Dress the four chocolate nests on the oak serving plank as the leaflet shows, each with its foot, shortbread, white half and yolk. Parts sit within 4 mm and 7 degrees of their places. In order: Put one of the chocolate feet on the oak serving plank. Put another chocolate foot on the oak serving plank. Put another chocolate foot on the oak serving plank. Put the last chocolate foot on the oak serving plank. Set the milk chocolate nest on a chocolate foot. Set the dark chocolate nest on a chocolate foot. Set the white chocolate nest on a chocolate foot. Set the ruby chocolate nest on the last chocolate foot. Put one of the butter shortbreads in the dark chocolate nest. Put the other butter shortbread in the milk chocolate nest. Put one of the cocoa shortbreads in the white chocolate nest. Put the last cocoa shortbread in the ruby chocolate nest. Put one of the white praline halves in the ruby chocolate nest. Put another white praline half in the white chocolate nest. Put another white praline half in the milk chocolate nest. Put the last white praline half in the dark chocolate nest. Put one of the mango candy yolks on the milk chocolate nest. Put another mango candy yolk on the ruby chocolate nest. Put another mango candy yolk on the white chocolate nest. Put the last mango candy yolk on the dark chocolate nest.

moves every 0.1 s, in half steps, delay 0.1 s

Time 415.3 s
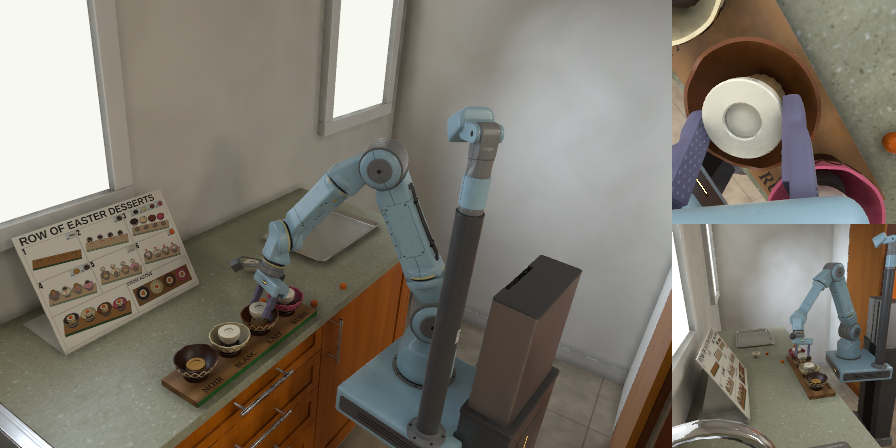C526 R457704535465590475441500581051e529600531

R500508500
hold
hold
hold
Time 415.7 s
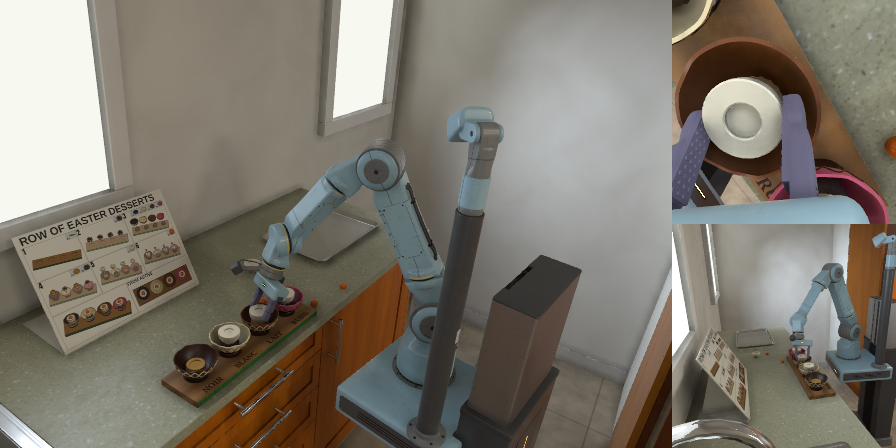C526 R457706535465590475441500581051e528601532

R500500500500500500506
hold
hold
hold
hold
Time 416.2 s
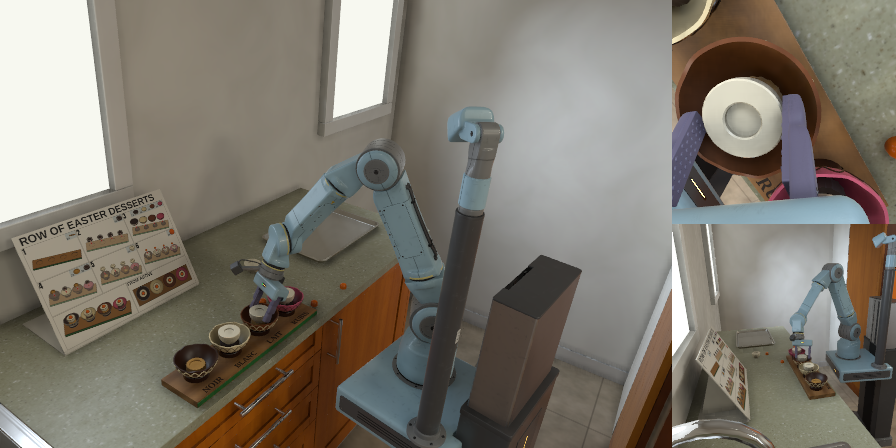C526 R457706535465590475441500581057e528601532

hold
R500498500
R499494502
R498482504
R497472505
R496466520
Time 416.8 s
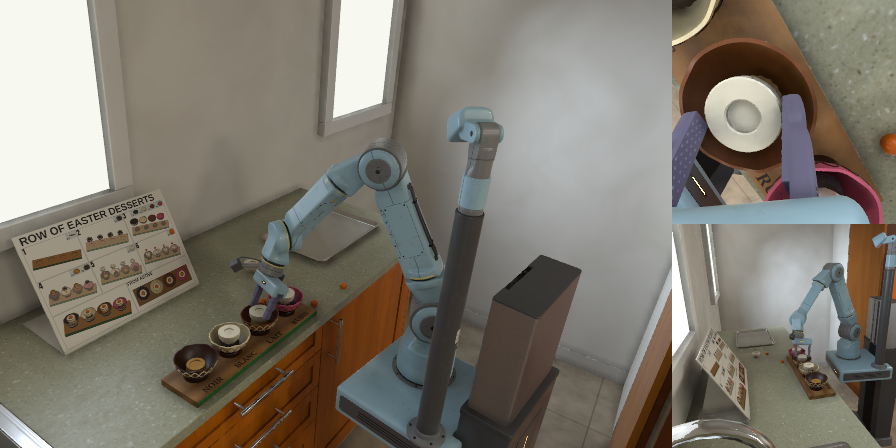C526 R456703535465590475441500581057e529600531

R492468544
R487476570501500498500
R485486592502500496505
R481498606502500496500
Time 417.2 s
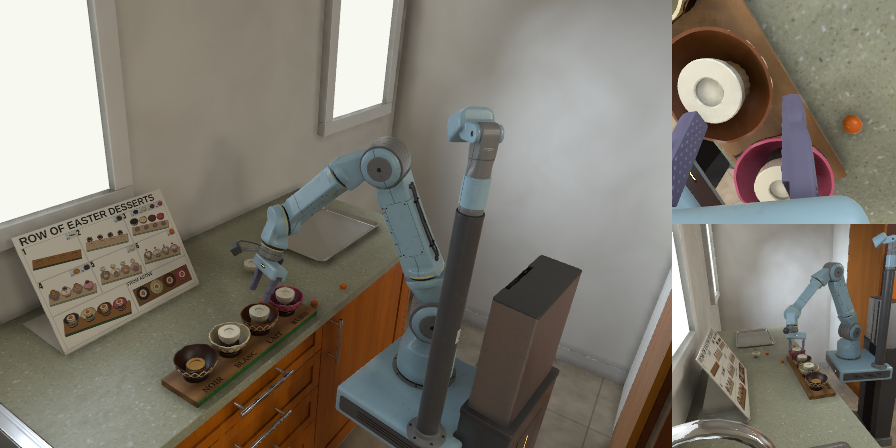C526 R454697547466591475441500581057e530600533

R481504610502500496500
R482510609503500495500
R481512610505500496500
R481514610504500497500
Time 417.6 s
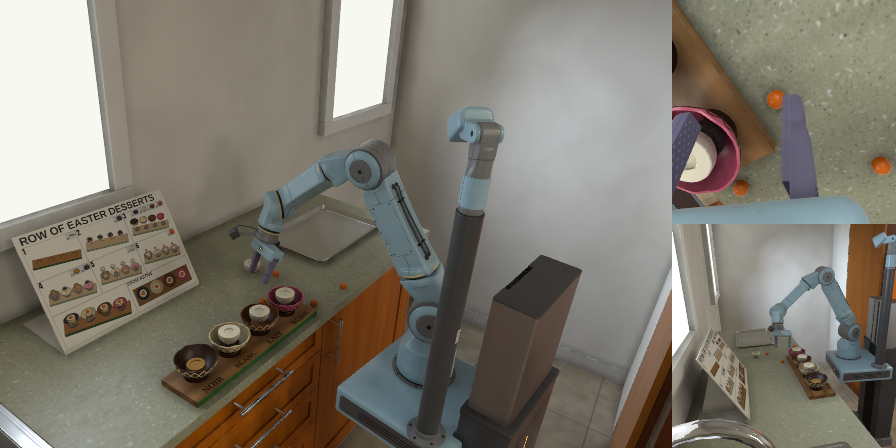C526 R451698570469592477441501581062e523605542

R482514609504500497500
R482516609504502497500
R481518606504502497500
R485520592502500496500
